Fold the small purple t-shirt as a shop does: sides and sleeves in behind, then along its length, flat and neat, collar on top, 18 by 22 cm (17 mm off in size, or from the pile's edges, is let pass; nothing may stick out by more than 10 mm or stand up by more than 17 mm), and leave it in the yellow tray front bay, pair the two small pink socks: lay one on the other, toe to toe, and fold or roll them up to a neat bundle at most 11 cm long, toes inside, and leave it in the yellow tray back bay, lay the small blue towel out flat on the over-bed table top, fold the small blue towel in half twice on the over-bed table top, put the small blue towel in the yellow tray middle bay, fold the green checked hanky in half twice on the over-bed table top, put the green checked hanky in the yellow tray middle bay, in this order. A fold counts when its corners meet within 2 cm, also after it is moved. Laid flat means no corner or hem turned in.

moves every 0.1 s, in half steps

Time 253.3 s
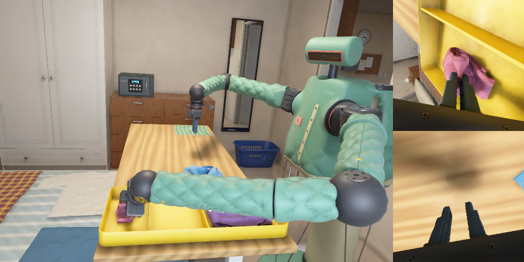C516 R501605607500600500515500401024e553543722 L448628450460569561511569429007e590568381

L500496504
hold
hold
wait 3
L503496496
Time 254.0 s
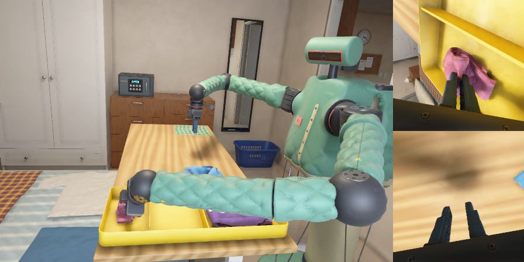C516 R501605607500600500515500401024e553543722 L447627451460569561511569429007e590568381

L503496492498502498500
L502498484496502497500
L501498480494502497500
L504500481492502497500
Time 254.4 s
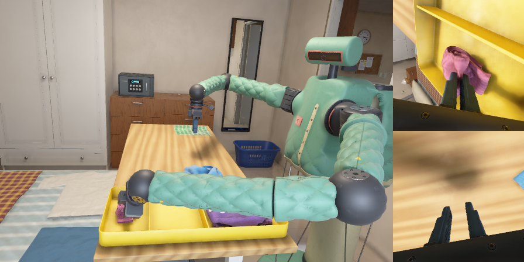C516 R501605607500600500515500401024e553543722 L448628447463571559512567427007e589567381

L502502486492502497500
L503502492494502497500
L501500496
L502498500498500498500
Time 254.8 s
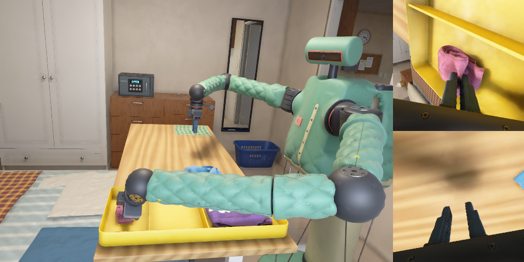C516 R501605607500600500515500401024e553543722 L448629445465574557512564424007e588566382

hold
hold
L502498500
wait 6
L502496500498500500519
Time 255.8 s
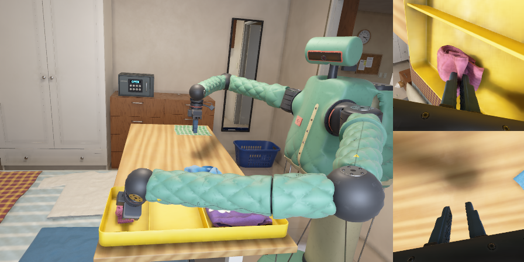C516 R501605607500600500515500401024e553543722 L448629445465575556512563423007e588566382

L502494500496500500500
L504494498494502499500
L503494496491502495500
L503494490485502492500
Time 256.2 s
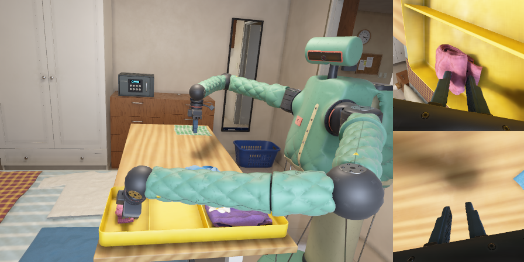C516 R501604607500600500515500401024e553543722 L448628444467578553512559420026e587564382

L504496483481504490500
L505498477476506487500e463472523
L508500471474506483500
L508496467474506483500
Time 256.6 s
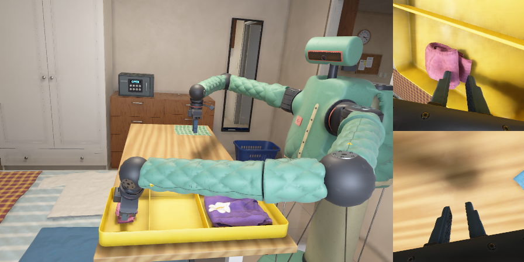C516 R501604607500600500515500401024e553543722 L449629439477588540514544411026e583558385

L508496465471506481500
L508492465469504482500
L508488465470504484500
L509472475472504483500e458466534
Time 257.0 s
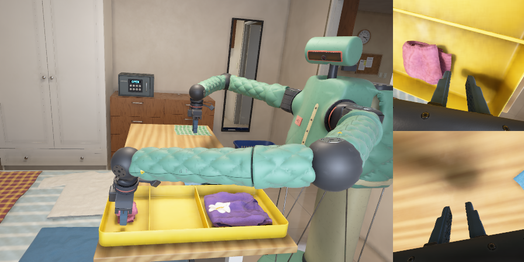C516 R501605607500600500515500401024e553543722 L450628431490597521515522404026e577551389

L508454487472502485500e462460533
L507438511474500489500e460456535
L510434533477500491500e464460535
L511446557e466468533
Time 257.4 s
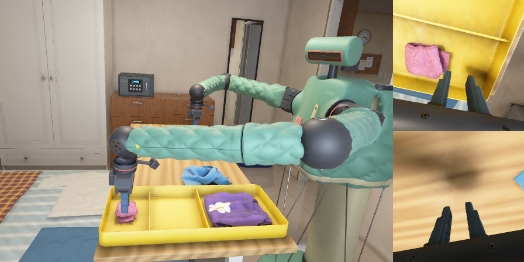C516 R501605607500600500515500401024e553543722 L451617433499600502516502401026e572541394

L511462573496500499500
L508482567
L505494556
L502498532
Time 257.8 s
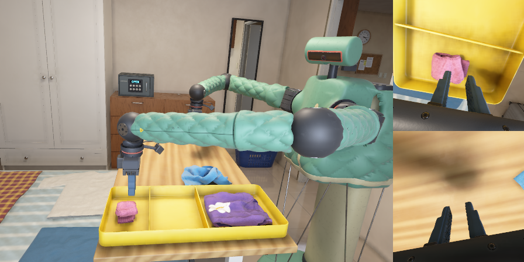C516 R501605607500600500515500401024e553543722 L453612447500600500516500401026e569537397

hold
hold
hold
hold
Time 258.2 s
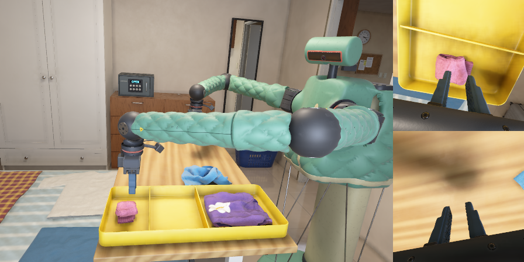C516 R501605607500600500515500401024e553543722 L453612449500600500516500401026e568537397

hold
L504498498
hold
L502498498
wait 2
R503496496500500500508 L509494505500500500506
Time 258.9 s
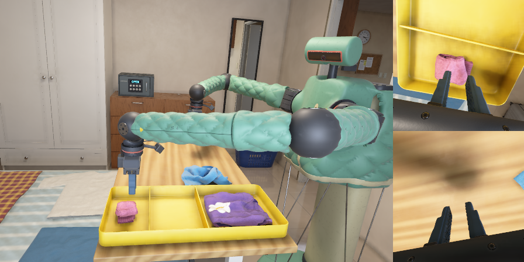C516 R501605607500600500515500401024e553543722 L453612448500600500516500401026e568538397

R507496491 L514492514
R510496483 L524486527
R513496476 L535482542e497494504
R518496467 L551478556e497488504
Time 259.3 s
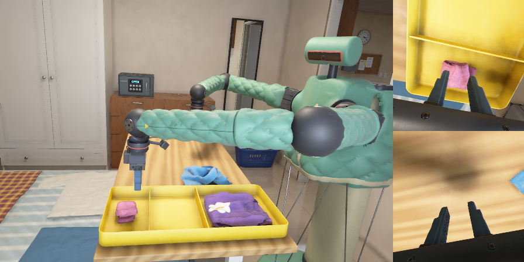C516 R503604604500600500515500401032e551542721 L457610454500600500516500401032e570536396

R523496461 L561476569e500488502
R523496457 L566474574e500488502
R523496455 L568476574e499488504
R523496455 L570482574e497494504
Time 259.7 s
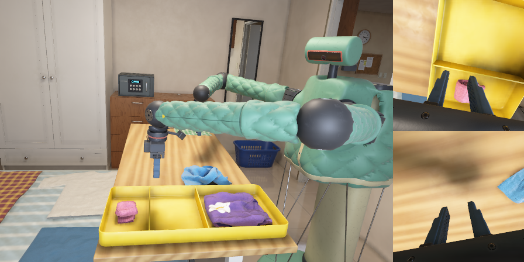C516 R507604595500600500515500401032e545541715 L471605470500600500516500401032e572531395

R523496459 L569484570e497492504
R523494459 L573486569
R523496457 L575492569
R523496457 L575494567
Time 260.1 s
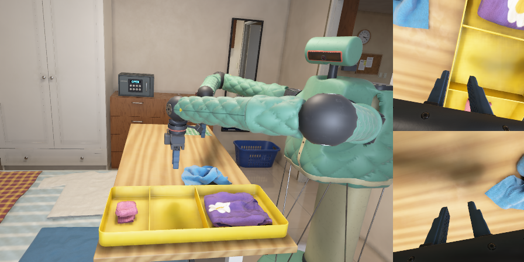C516 R511604586500600500515500401032e539540708 L486603485500600500516500401032e573529395

R523496457 L577494565e491492509
R523494459 L579494565
R523494459e469492460 L579494565
R521496459 L580496562
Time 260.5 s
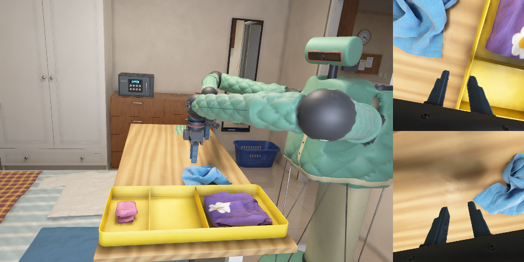C516 R516603576500600500515500401032e533539701 L503602499500600500516500401032e573527396

R521496457 L580496559e484492516
R520496463 L569496550
R517496472 L555496539
R512498480 L537498526
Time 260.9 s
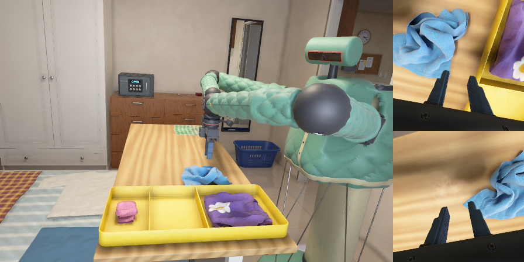C516 R520603569500600500515500401032e528537694 L517602510500600500516500401032e571524398

R507498489 L522498515
R503496496 L511496507
L506496503
hold
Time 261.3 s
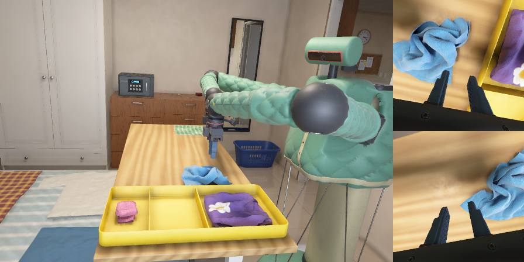C516 R520603567500600500515500401032e527537692 L520602512500600500516500401032e570524399

hold
R500502498502502500494 L496500500500502500494
R496506497 L492502499500506500500
R487512496500504500500 L484506500500512500500
